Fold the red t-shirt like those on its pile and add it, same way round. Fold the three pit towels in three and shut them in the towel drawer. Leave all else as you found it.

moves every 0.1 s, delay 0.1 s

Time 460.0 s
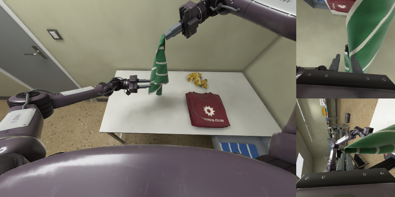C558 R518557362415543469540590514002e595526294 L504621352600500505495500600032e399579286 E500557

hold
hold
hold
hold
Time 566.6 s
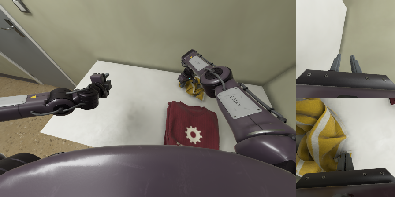C558 R570662380500600500409500458001e564568307 L444603347499542591499409542028e373543255 E500557

R501485496500500500510e511487501
R499482495
R498480495500500500521
R500484496
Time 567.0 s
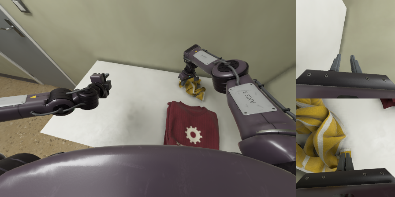C558 R570656380500600500409500458001e569563308 L444603347499542591499409542028e373543255 E500557

R502490497500500500528
R502496497
R502498497
hold
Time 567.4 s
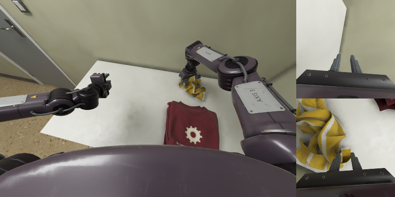C558 R570652380500600500409500458029e572559308 L444603347499542591499409542028e373543255 E500557

hold
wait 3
R500499496
hold
hold
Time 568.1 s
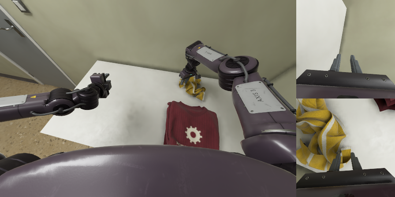C558 R570652379500600500409500458029e572559307 L444603347499542591499409542028e373543255 E500557

hold
R497503495500501499492
R494506494500501499489
R495508495500500500500
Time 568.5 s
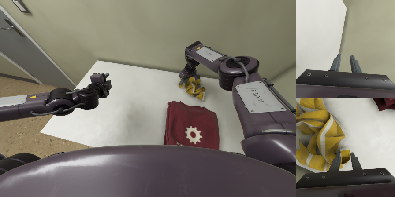C558 R569654379501600500409501459029e573559307 L444603347499542591499409542028e373543255 E500557

R497510496
R500511496500500500496
R502511498
R502511498
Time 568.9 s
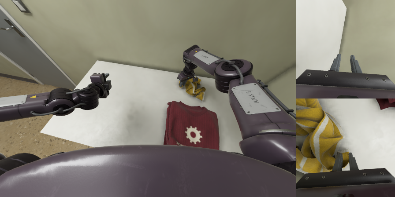C558 R568659379500600500409500459017e569563308 L444603347499542591499409542028e373543255 E500557

R502510498
R502505498
hold
hold
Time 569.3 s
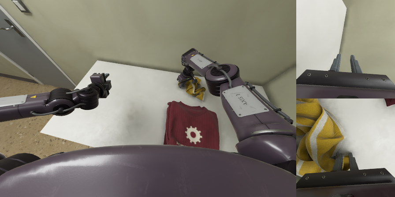C558 R569662379501600500409500459017e566566307 L444603347499542591499409542028e373543255 E500557

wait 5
R501499496
R501500496
hold
R500500496
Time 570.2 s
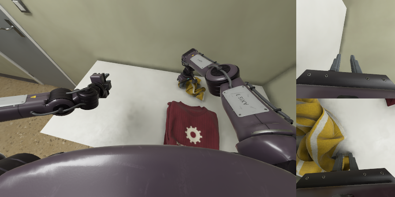C558 R569662379501600500409500459017e566567307 L444603347499542591499409542028e373543255 E500557

hold
R500500496
R499500495
R496500494
R495500494
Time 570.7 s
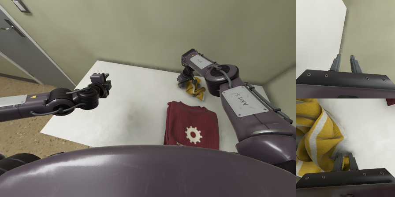C558 R569662379501600500409500459017e566567307 L444603347499542591499409542028e373543255 E500557

R494500493
R494500493
R494500494
R494501494
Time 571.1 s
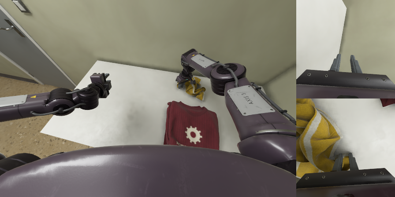C558 R566662377501600500409501459017e570565307 L444603347499542591499409542028e373543255 E500557

R494501494
R494501494
R494501494
R496501494
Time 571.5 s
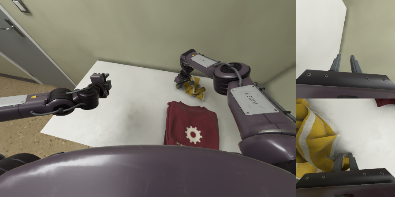C558 R563662376501600500409501459017e571564307 L444603347499542591499409542028e373543255 E500557

R498501495
hold
hold
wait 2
R501502497500500501508
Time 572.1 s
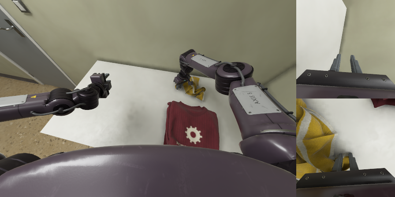C558 R562662376501600500409501459017e572564307 L444603347499542591499409542028e373543255 E500557

R500502497
R499502496500500500517
hold
R500502497500500500519
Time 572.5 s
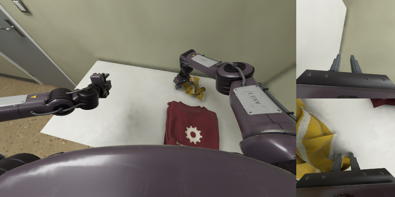C558 R562663375501600501409501459030e573564307 L444603347499542591499409542028e373543255 E500557

R500502497
R500501497499500501508
R500501497
R500501496500500500509
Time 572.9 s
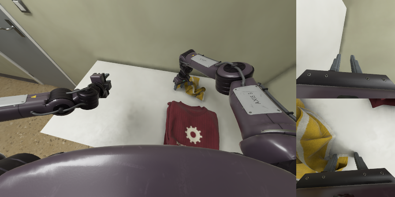C558 R561662375500600500409500459049e572564307 L444603347499542591499409542028e373543255 E500557

R499501496
R500501497500500500508
R500502497
R500502497
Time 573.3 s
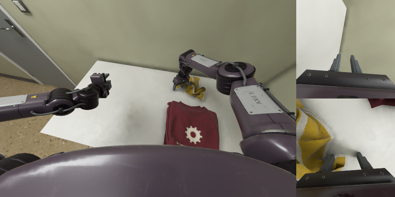C558 R561663375501600501409501459066e573564307 L444603347499542591499409542028e373543255 E500557

hold
R500501497
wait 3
R500498497
R500495497499500501489
R500492500499499501500
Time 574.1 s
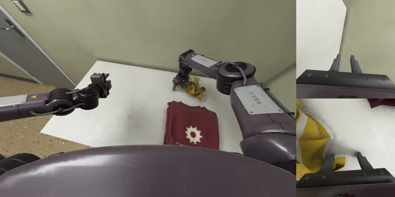C558 R560662374501600500409501459066e573563307 L444603347499542591499409542028e373543255 E500557

R498490503500499502476
R491491499
R488495494500500500471
R494500494
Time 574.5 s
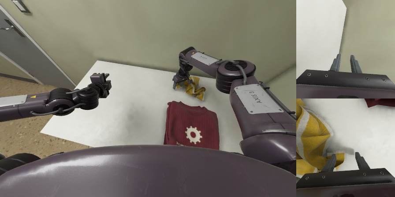C558 R558659375499600500409499458042e573562307 L444603347499542591499409542028e373543255 E500557

R501503497
R503505498
R501506498
R500505498
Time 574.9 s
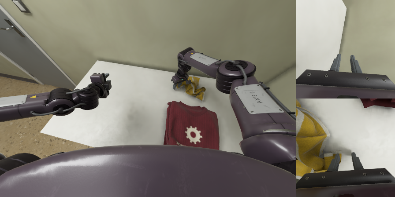C558 R557661375499600499409499458035e572563307 L444603347499542591499409542028e373543255 E500557

R500503498
R501501498
hold
hold
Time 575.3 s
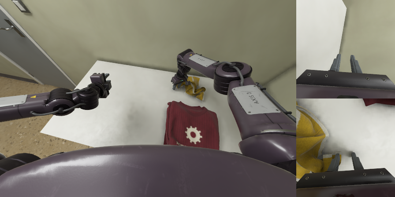C558 R557662375499600499409499458035e571564307 L444603347499542591499409542028e373543255 E500557

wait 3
R500500498
hold
hold
R501499498
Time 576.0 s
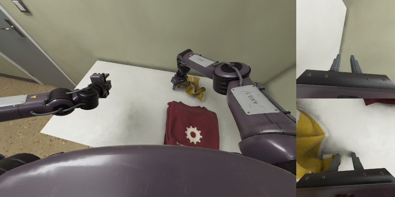C558 R557662375499600499409499458035e570564307 L444603347499542591499409542028e373543255 E500557

hold
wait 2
R501500497
R501501497
R501502498
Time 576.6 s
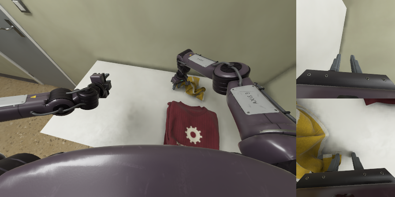C558 R557663375499600499409499458035e570564307 L444603347499542591499409542028e373543255 E500557

R500502497
R496501495
R492501494
R490501493
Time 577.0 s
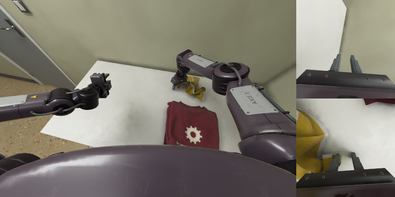C558 R556663375500600500409500458035e570564307 L444603347499542591499409542028e373543255 E500557

R490501492
R490501492
R490501492
R489501492
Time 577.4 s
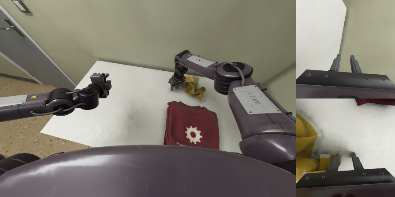C558 R551663373500600500409500458035e572564307 L444603347499542591499409542028e373543255 E500557

R489501492
R490501493
R490501493
R489501493
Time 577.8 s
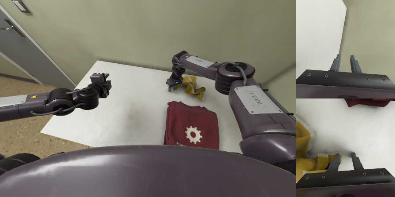C558 R548663371500600500409500458035e573564307 L444603347499542591499409542028e373543255 E500557

R489501493
R489502492
R491501493
R494501495
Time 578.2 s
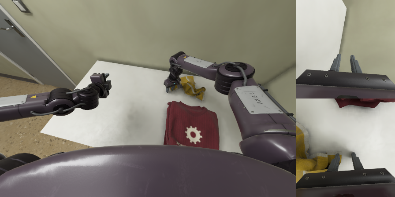C558 R542663368500600500409500458035e573564307 L444603347499542591499409542028e373543255 E500557

hold
hold
hold
R500498497
R501493498
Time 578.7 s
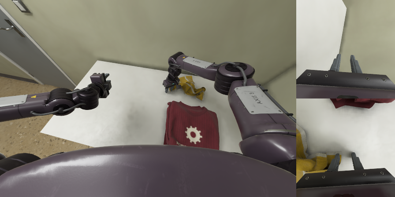C558 R541663368500600500409500458035e572564307 L444603347499542591499409542028e373543255 E500557

R502487499500503501500
R504484500500506501503
R510486502500505500500
R515490503
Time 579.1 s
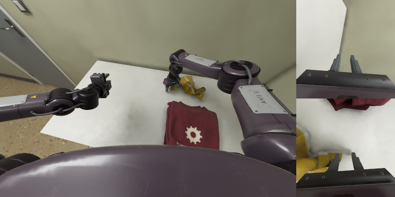C558 R542658368499600500407499463035e575561307 L444603347499542591499409542028e373543255 E500557

R517496505
R517500505
R512505503
R507509501
